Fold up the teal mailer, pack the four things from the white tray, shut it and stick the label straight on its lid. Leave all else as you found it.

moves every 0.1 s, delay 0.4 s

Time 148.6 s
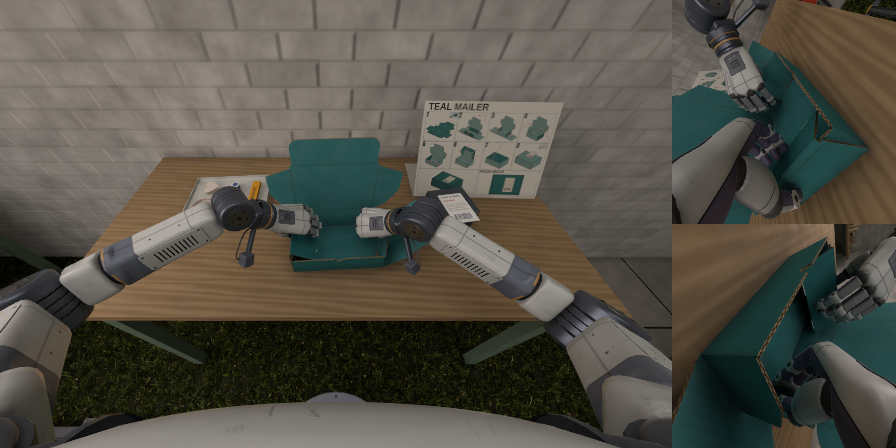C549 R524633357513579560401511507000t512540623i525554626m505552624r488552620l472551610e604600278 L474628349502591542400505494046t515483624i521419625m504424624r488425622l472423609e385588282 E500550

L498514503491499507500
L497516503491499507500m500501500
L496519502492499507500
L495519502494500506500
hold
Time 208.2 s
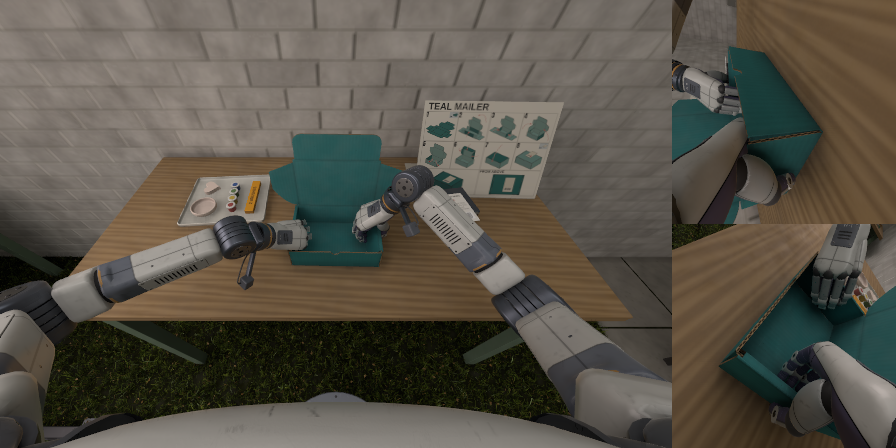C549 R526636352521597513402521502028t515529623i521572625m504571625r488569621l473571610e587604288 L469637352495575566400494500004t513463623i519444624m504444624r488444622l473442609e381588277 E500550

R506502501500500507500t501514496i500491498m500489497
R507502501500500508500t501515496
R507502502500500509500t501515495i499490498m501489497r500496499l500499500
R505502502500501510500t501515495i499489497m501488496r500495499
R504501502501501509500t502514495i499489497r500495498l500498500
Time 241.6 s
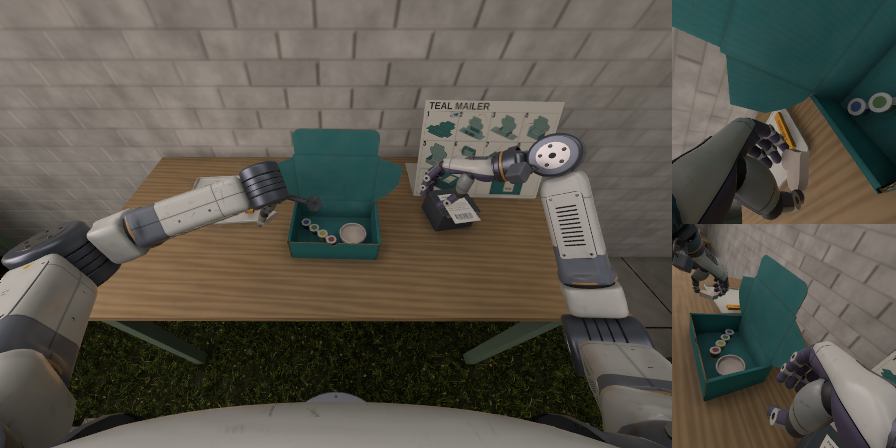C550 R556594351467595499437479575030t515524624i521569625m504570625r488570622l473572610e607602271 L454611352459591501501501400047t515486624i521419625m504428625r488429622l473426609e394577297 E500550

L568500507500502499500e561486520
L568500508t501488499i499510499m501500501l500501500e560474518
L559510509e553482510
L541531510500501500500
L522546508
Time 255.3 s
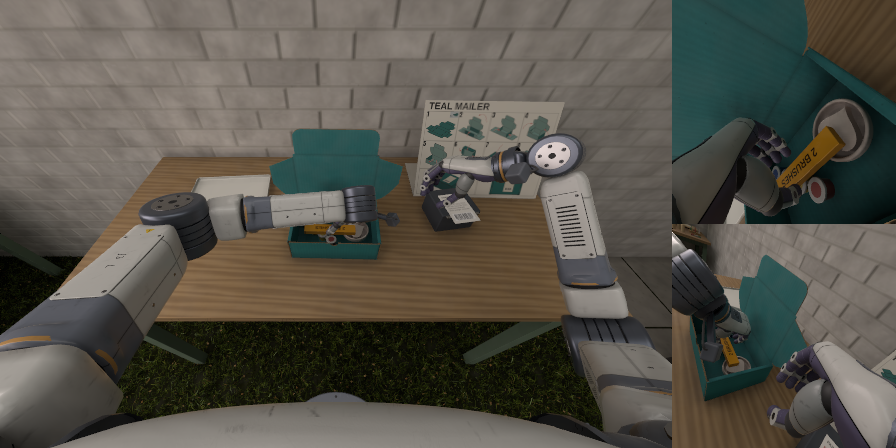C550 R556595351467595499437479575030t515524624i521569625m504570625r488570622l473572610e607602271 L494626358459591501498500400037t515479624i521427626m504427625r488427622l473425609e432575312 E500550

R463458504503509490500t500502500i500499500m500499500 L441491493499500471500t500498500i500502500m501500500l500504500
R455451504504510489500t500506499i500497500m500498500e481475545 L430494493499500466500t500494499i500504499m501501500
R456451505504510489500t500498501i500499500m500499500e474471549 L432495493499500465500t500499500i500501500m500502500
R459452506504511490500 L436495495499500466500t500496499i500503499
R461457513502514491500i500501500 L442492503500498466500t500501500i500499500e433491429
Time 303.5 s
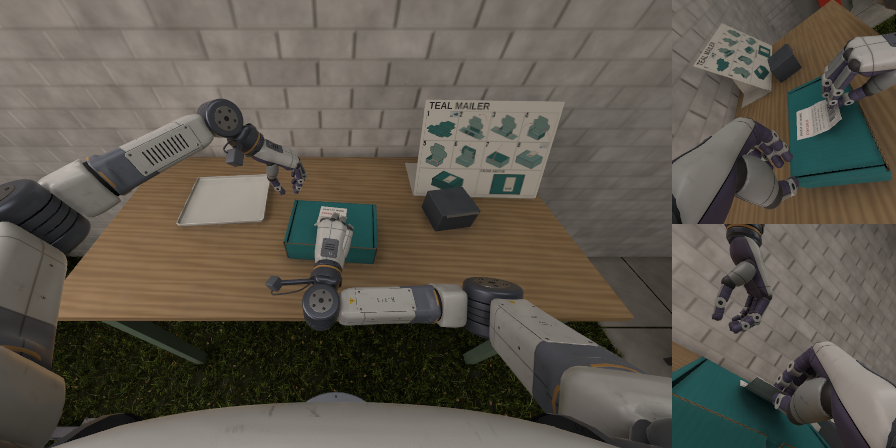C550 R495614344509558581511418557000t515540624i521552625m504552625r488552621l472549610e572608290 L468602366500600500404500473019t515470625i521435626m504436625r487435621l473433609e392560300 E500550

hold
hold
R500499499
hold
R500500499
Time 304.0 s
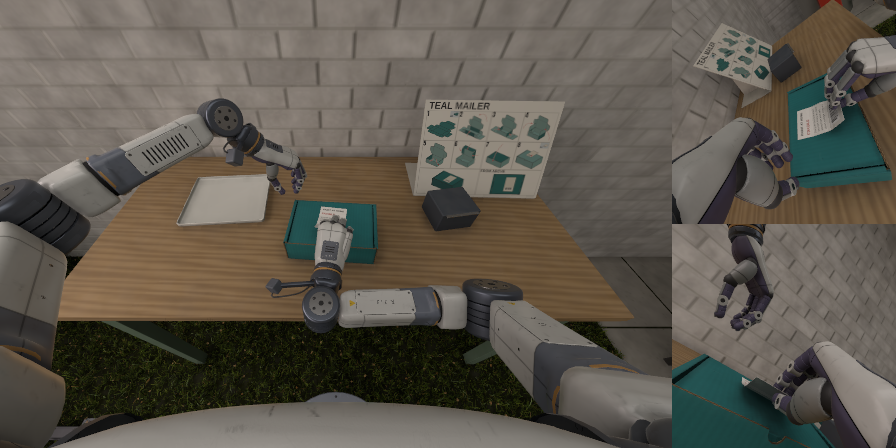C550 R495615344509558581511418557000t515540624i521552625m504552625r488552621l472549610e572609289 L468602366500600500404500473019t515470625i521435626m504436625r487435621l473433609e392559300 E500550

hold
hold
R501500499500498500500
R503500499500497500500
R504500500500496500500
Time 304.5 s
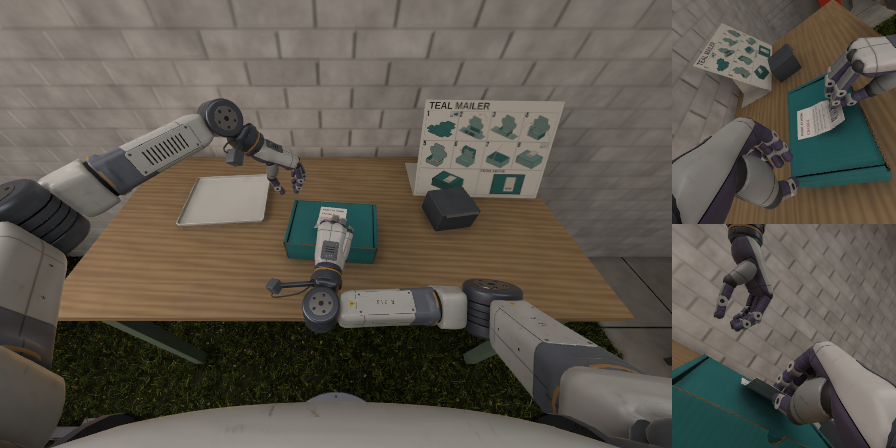C550 R495615343509558581511418557000t515540624i521552625m504552625r488552621l472549610e572609289 L468602366500600500404500473019t515470625i521435626m504436625r487435621l473433609e392559300 E500550

R504499500500496500500
hold
hold
hold
L516505498
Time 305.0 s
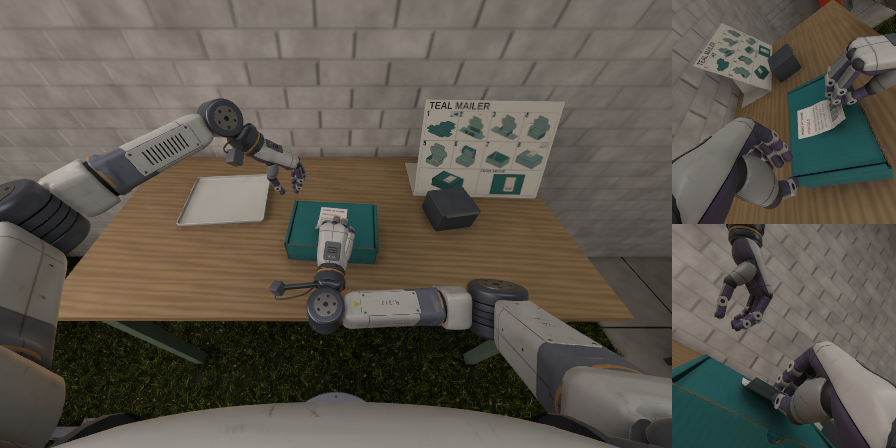C550 R496615343506558582509418557000t515540624i521552625m504552625r488552621l472549610e574608289 L468602366500600500404500473019t515470625i521435626m504436625r487435621l473433609e392559300 E500550

L532509496
L542512494500500500500
L541511494500499500500e520503512
L541512494e521501512
L539513495
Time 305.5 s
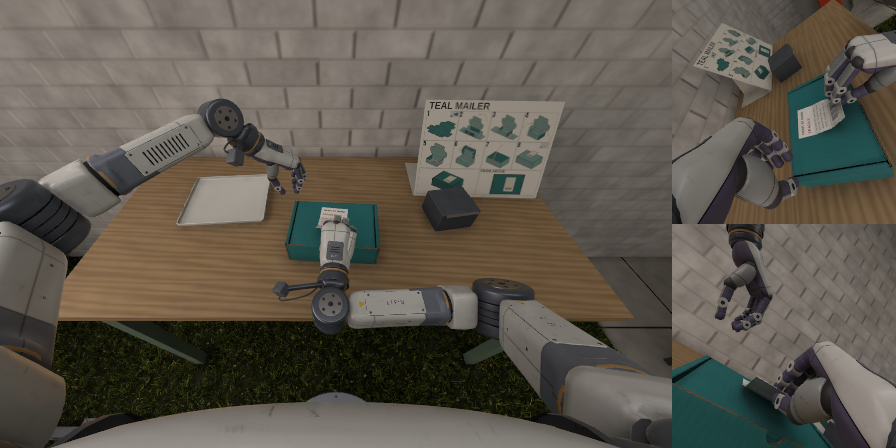C550 R496615343504558582508418557000t515540624i521552625m504551625r488552621l472549610e576607289 L469602366500600500404500473019t515470625i521435626m504436625r487435621l473433609e393560301 E500550

L534521496
L526527497500499500500
L515526498
L505518500
L500512500
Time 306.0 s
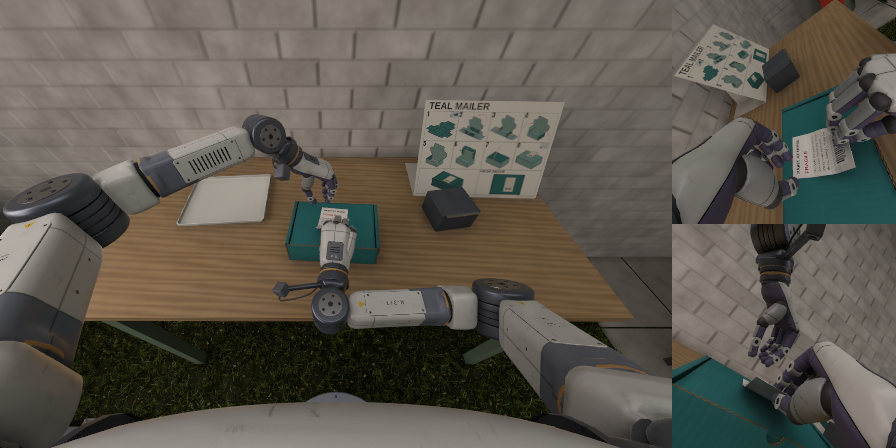C550 R496615343504558582508418557000t515540624i521552625m504551625r488552621l472549610e576608289 L490609363500600500404500472019t515470625i521435626m504436625r487435621l473433609e404562307 E500550

L499509500
L499507500
Rt499505498i499497499 L499507500
Rt500502500i500499500m500499500
Rt500499500i500501500m500501500r500501500l500501500 Lt499500500
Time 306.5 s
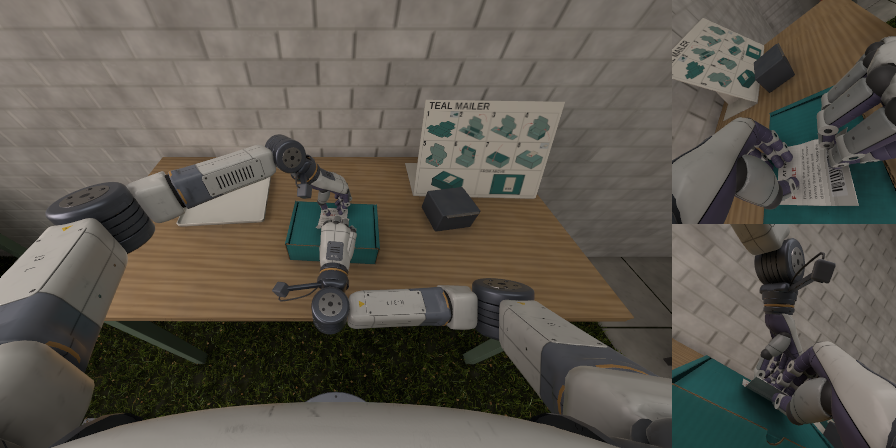C550 R496615343504558582508418557000t515540624i521552625m504551625r488552621l472549610e576608289 L497619362500600500404500471019t515470625i521435626m504436625r487435621l473433609e409567309 E500550

Rt500497500i500503500m500503500r500504500l500504500
Rt500495500i500507501m500506500r500506500l499505500
R500501501t500490500i500510500m500510500r500511500l499513500
Rt499489500 Lt499500499
Rt499490500 Li500500499
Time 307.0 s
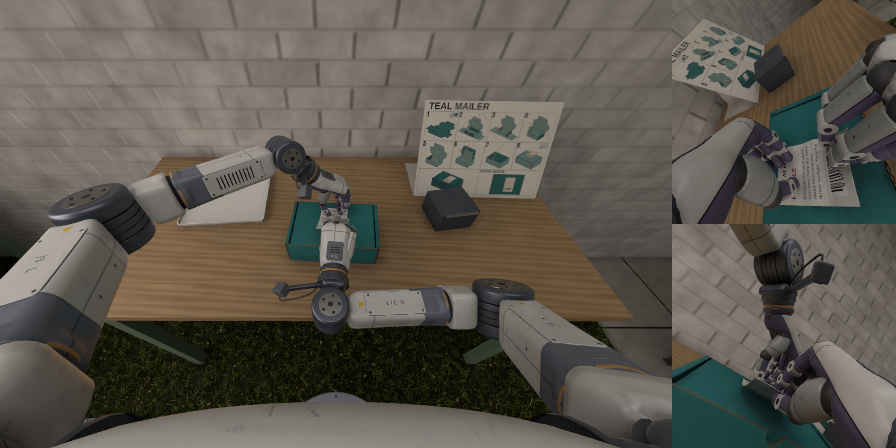C549 R496615343504557582508418557000t515539624i521552625m504552625r488552621l472549610e576608290 L497619363500600500404500471020t515471625i521436626m504436625r487435621l473433609e409568309 E500550

Rl501506500
Rm500501501 Li500499500
R500499499 Lt500497499i500501500
R500498496t499500500 L499506500t501492499i500503500m500501500
R500497493 Lt501487497i500506499m500502500
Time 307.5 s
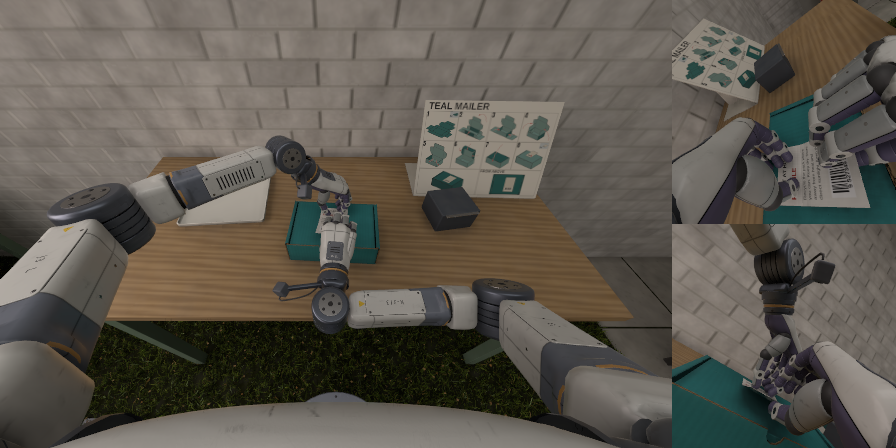C549 R496615344504558582508418557019t516528624i521562625m504562625r488563621l472562610e576608289 L498619363500600500404500471020t515472624i521436625m504436625r487435621l473433609e409568309 E500550

R499496491t499501500 Lt501489497m500502500
R498496489t500502500 Lt500494498
R498496487e498507493 Lt499510503i500492502m500496502
R498496484t500502500e498513487 Li500490503m500494503
R499495480t500502500e497517481 Lt499510503i500488503m499494503
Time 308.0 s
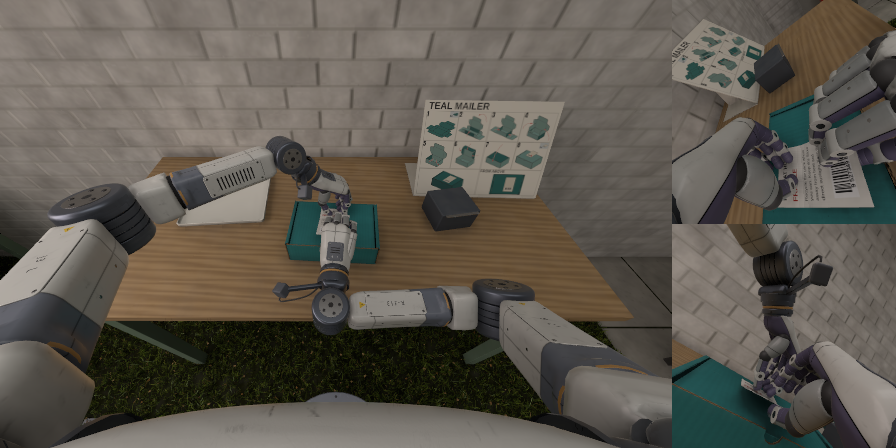C550 R497615343505557582508418557022t515526624i521563625m504563626r488564621l473566610e576608289 L498620363500600500404501472014t516467623i521438624m504437624r487435621l473433609e409568308 E500550

R499495480t500503500e497517480 Lt499509502i500490502m499494502
R500497487e498511486 Lt499508502i500491502
Lt499507502i500492502
Lt499507502
hold
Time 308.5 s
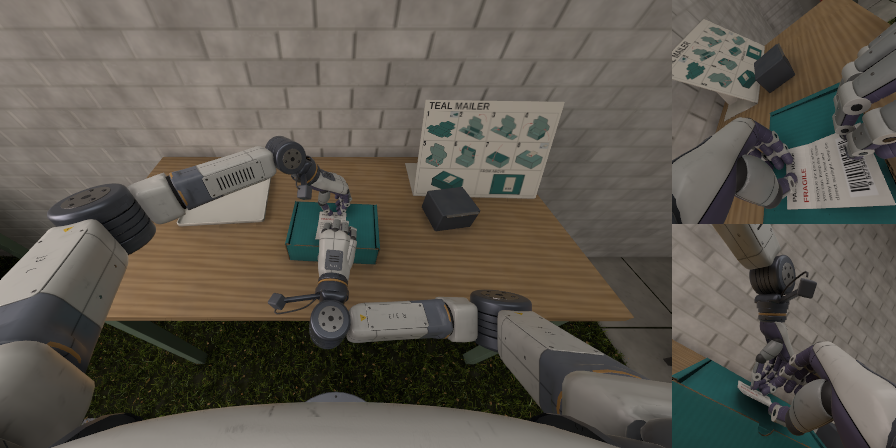C549 R496612335504558582508418557020t515528624i521563625m504563626r488564621l473566610e575612284 L498619363500600500404501471013t516466623i521439624m504438625r487435621l473433609e409568309 E500550

hold
Lt499506501i500495501m501499501
Li500496501
R500501502 Lm501500501
Lt499505500i500497501
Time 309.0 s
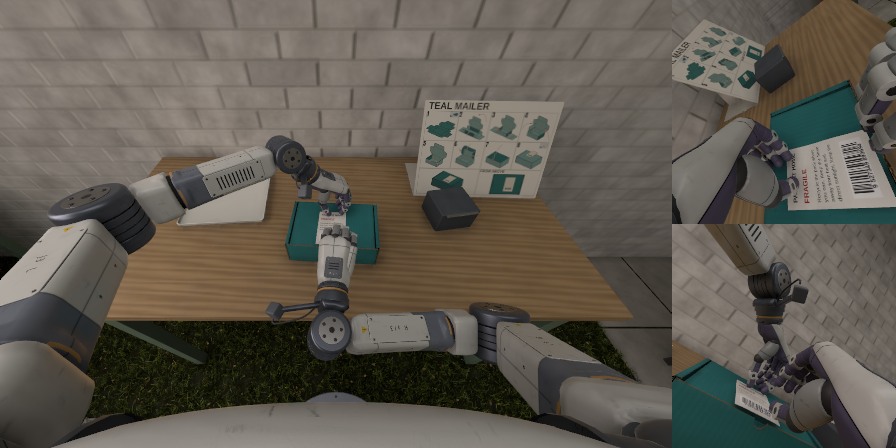C549 R496612332504558582508418557017t515530624i521563625m504563626r488564621l473566610e575615281 L498619363500600500404501471022t515471625i521434626m504434626r487435621l473433609e409568309 E500550

R500501502
Li500498501m500501500
hold
Lt500501500i501499500
R498508495497499499500 L497507500t500510499i501487499m500491499r500490500l500490500
R495521485491498497500 L496506499t500511499i501486499m500490499
R493531483486498497500e495516477 Lt500512499i500485499m499487499
R495534493484499499500e496515477 Lt500509500i500489500m499491500
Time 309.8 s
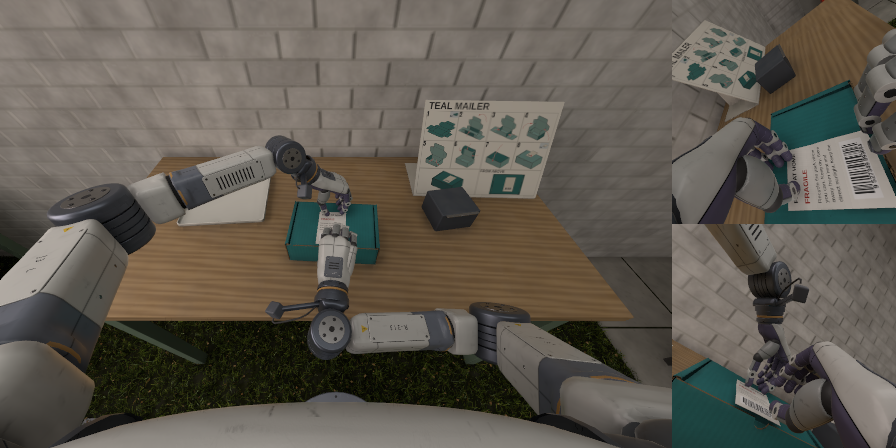C549 R496612332504558582508418557017t515530624i521563625m504563626r488564621l473566610e575615281 L498619363501600501404501471025t514475625i521434626m504435626r487435621l473433609e409568309 E500550

R498529503486500500500 L499504499t501504500
R500520508490500501500 L500503498t501494501i500500501m500500501
R500511506494500500500 L500503496t501486499i500505500m501504500
R500505503 L500503492t501481498i500509500m501505500
Rm500501500 L499504488
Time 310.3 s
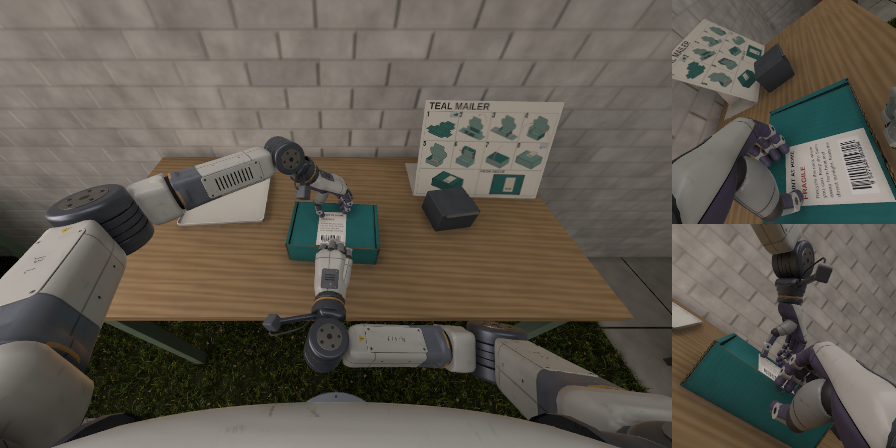C549 R494623327505570571504428570017t515530624i521563625m504563626r488564621l473566610e574620274 L497620363500600500404501471048t515486624i521422624m504423624r487426621l473423609e409568309 E500550

L498504485t501491499i500507500m500504500
Rm500503500 L498504481t499511502i500497501m501501501e491499496
Rm500504501 L499504478e489497495
Ri500501501m500505502r499502501 L500505475m504506499
Rm500507503 L500506475i500499500m505511498
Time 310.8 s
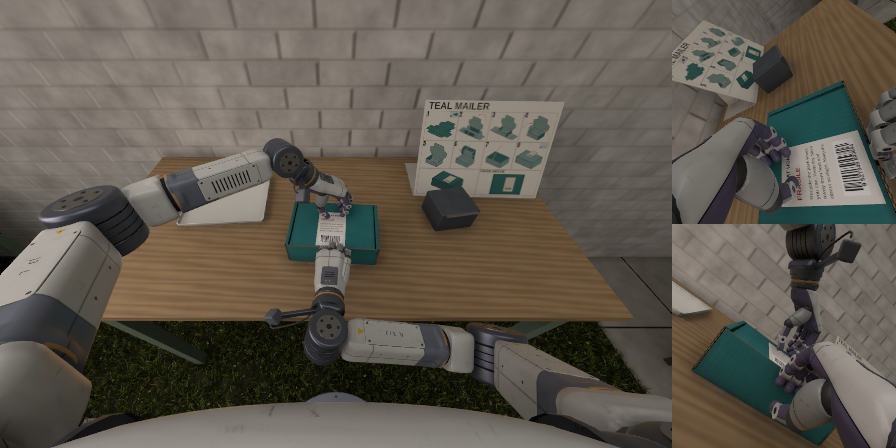C550 R493628328504576564505435576016t515530624i521563625m504561624r488564621l473566610e573621273 L497619360500600501404501471027t516469622i521429625m503424625r487426621l473423609e407568307 E500550

R501503507499499501500i500503501r499506502 L501507474t500501500m508513499
Ri500504501m500510504r499508503 L501507472m510517497
Ri500505501m499511505r499510504 L502507470m512523498
Ri500506501m499513505r499512504 L502507470m513532495
Ri500506501m499514505r499514505 L501506473496505501500m516539494
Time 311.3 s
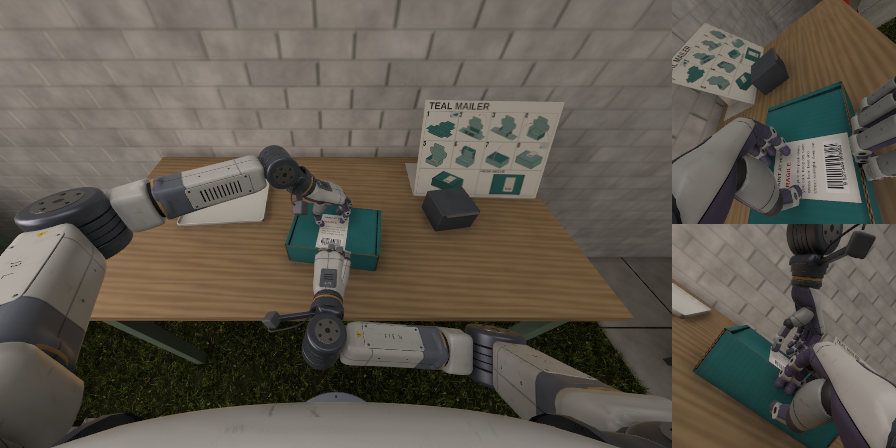C549 R493628327505576565505435576014t515530624i521560625m504558623r488558620l473566610e572621273 L496619354501600503405502469047t515481624i521426626m496411627r487426621l473423609e402567305 E500550

Rm499514505r499516505l500501500 L500506479m514540492
Ri500499500r500507501 L499500495m501508498
Rr500504500 L499492498m499494503
R508494498501497500500t500494500i500504500m500509500r500509500l500506500 L493480501499499500500m498489504
R519482489503493500500m501509499r501503499 L481467504500495500500m498489503
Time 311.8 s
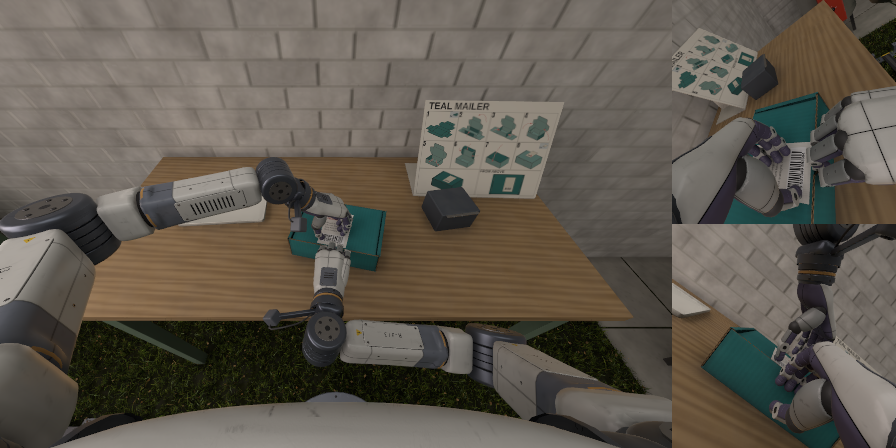C549 R493628328505576565505435576020t515530624i521565626m504567626r487566623l472566610e572621273 L496620343501600502405501469035t515481624i521425625m506434622r487426621l473423609e398567303 E500550

R532474488503490500500m501507499r501499498e549483499 L465467506501490499500e472480484
R541475495502489500500m500497498r500495498e560474499 L451478508501485498500e463484474
R546479503500490500500m500492498e565466496 L441488511501482498500
R547480505500491500500m500492499r500498500e564460490 L438492512501481498500
R548479505500491500500e564453485 L437492512502481498500
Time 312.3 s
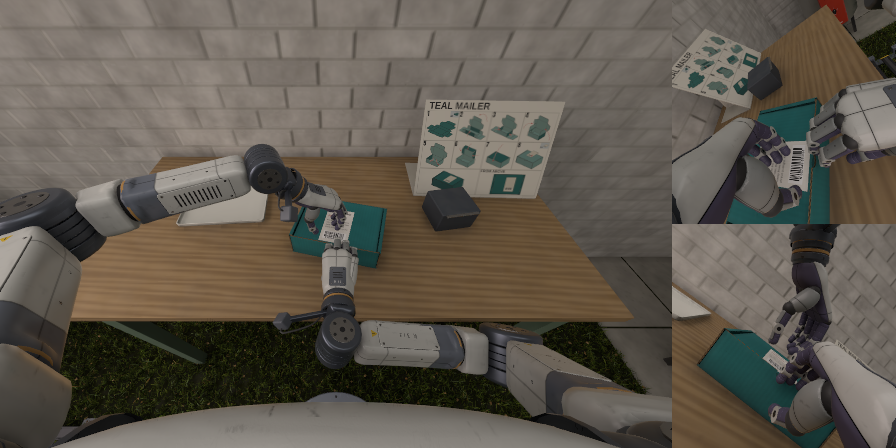C550 R498624326500575566500434575032t515526624i521569626m504577627r488574623l472571610e578619272 L491611343501600501406501466038t515481624i521426626m505428625r487426621l473423609e395564301 E500550

R548479505500491500500e562447479 L438492510501481498500
R547479506500491500500e558441474 L439492511501481498500
R547480506500491500500e552436467 L439492511501481498500
R538484505500493500500 L452495509501485498500
R520492502500496500500 L474497505501492499500
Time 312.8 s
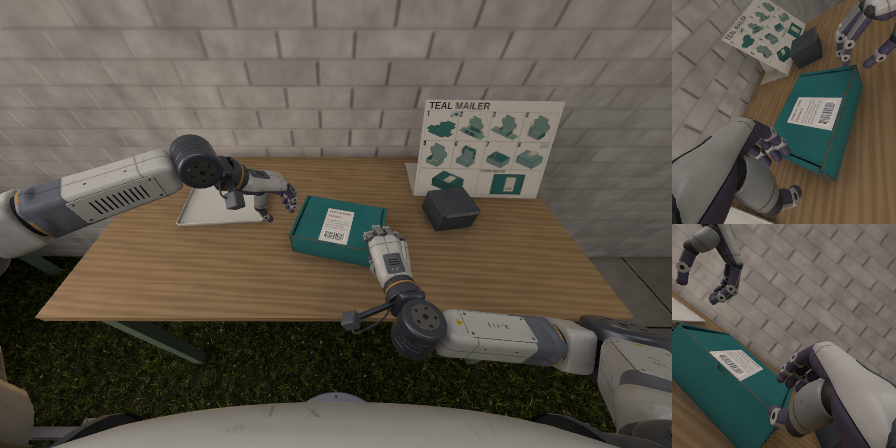C550 R519614327490574566488433573030t515525624i521569626m504570626r488570621l472572610e610601268 L464605348504600504419505441039t515481624i521426626m504426625r487426621l473423609e376558284 E500550

hold
R500501501
hold
hold
hold
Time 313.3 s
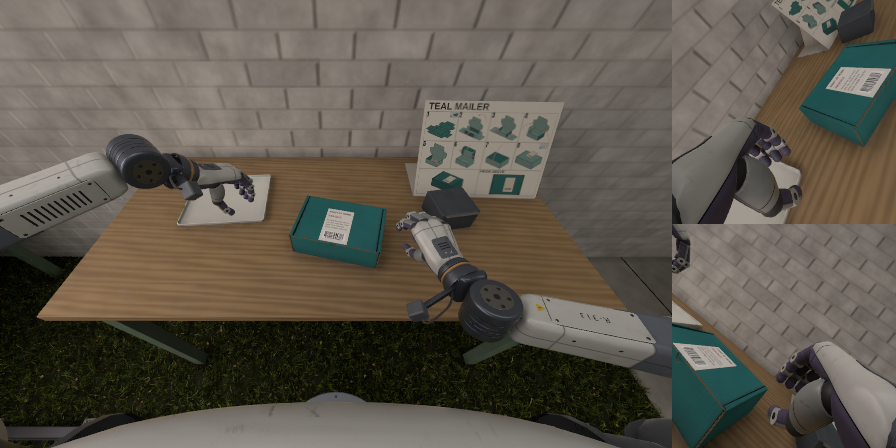C549 R538605329481574564479433571030t515525624i521569626m504569626r488570622l472572610e632576256 L439602353506600507439509422039t515481624i521426626m504426625r487426621l473423609e366555270 E500550

L500500499
R501500499
L500500500
R500500499
hold
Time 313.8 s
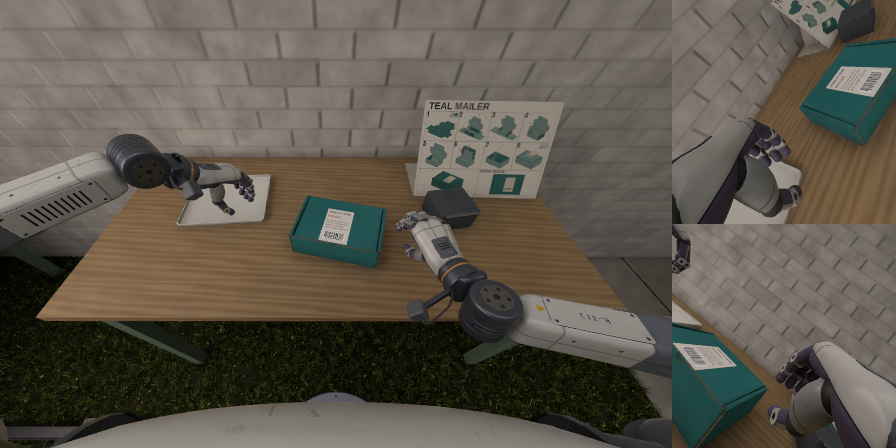C550 R538606329481574564479433571030t515525624i521569626m504569626r488570622l472572610e632576256 L439602353506600507438509422039t515481624i521426626m504426625r487426621l473423609e366555270 E500550

hold
L525503503499499501500t500502500i500498500m500498500r500498500l500498500
L551506506
L567508508499499501500
L565508508499498501500
L564507507499498501500e539508545
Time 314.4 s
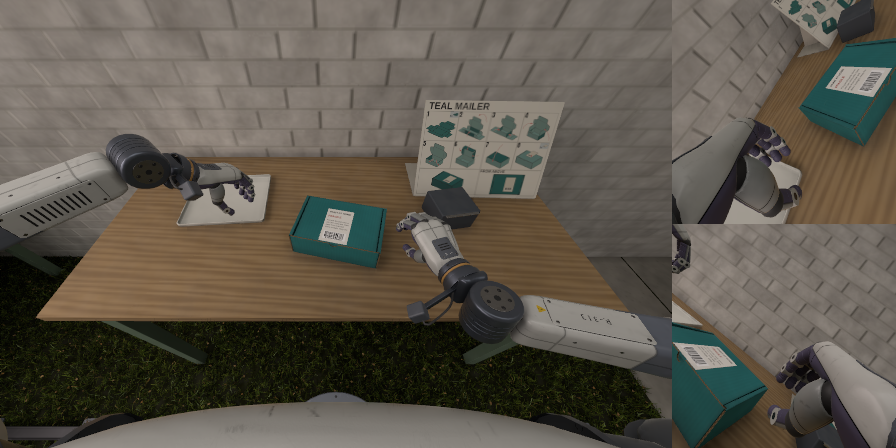C550 R538606329481574564479433571030t515525624i521569626m504569626r488570622l472572610e632576255 L439602352506600507438509422039t515481624i521426626m504426625r487426621l473423609e366555269 E500550

L562507507499498501500e543506543
L563508507499498501500e546506540
L562512505
L558521500
L551530494500500500500
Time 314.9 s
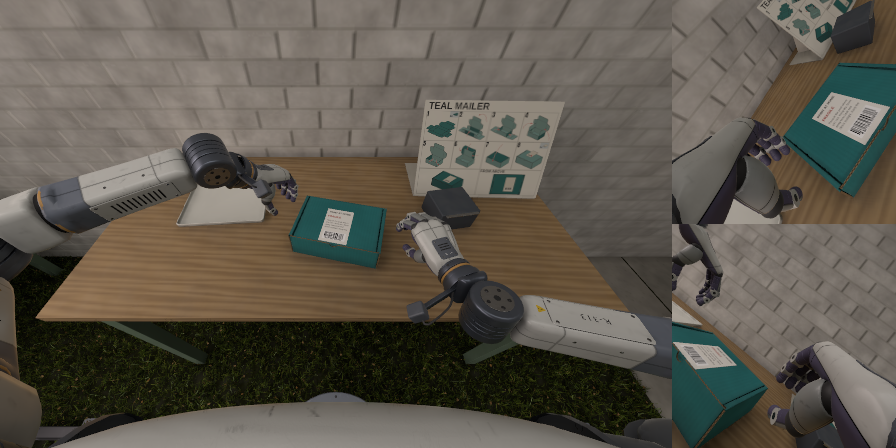C550 R538606328481574564479433571030t515525624i521569626m504569626r488570622l472572610e632576255 L468605356504600505440506420043t515482624i521424626m504424625r487424621l473421609e381560290 E500550

L531531494
L512524497
L500514500
L498504500
L498497500
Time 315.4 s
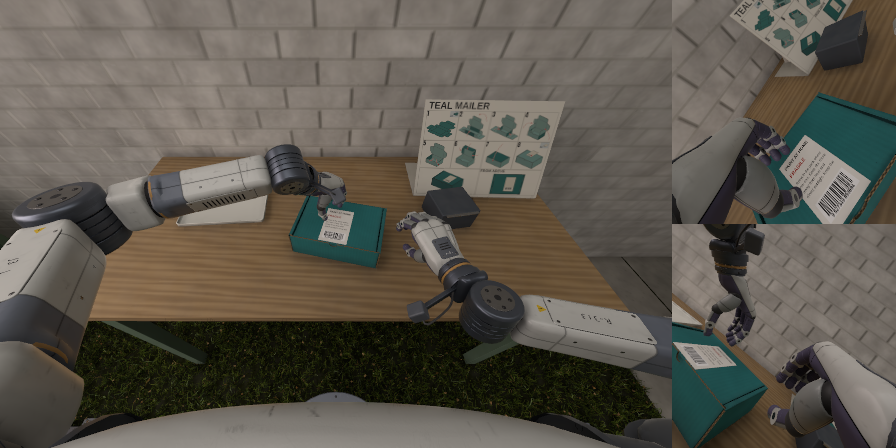C550 R538605329481574564479433571030t515525624i521569626m504569626r488570622l472572610e632576255 L498614357502600503442504419043t515482624i521424626m504424625r487424621l473421609e404566306 E500550

L499491499e497491501
L498491492
L496497484
L496507486
L498512495
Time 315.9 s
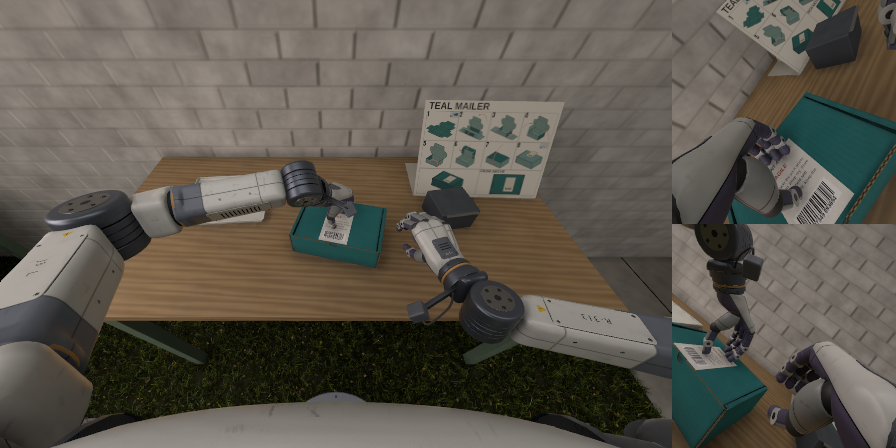C550 R538605329481574564479433571030t515525624i521569626m504569626r488570622l472572610e632576256 L501619356502600503442504419042t515482624i521424626m504424625r487424621l473421609e407570307 E500550

L499511500
L500503501
L500497500
L499491499
L498491492
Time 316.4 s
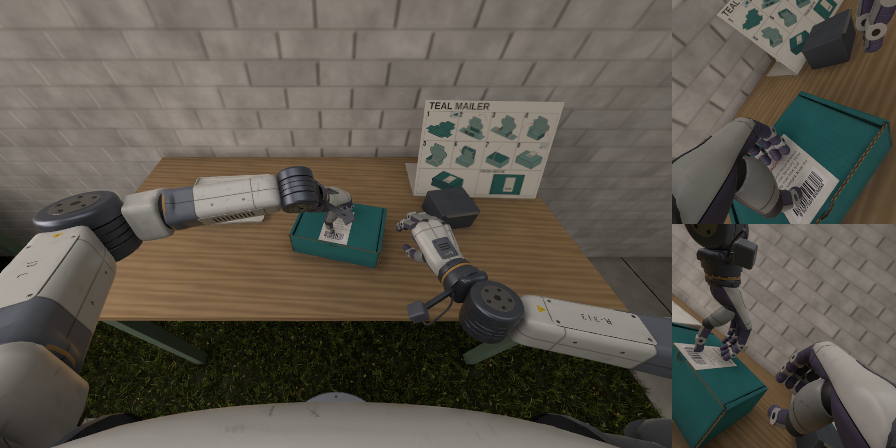C549 R538605329481574564479433571030t515525624i521569626m504569626r488570622l472572610e632576256 L500619352503600504442505419043t515482624i521424626m504424625r487424621l473421609e405569306 E500550

L496497485
L497507487
L499512495
L500511500
L501504501
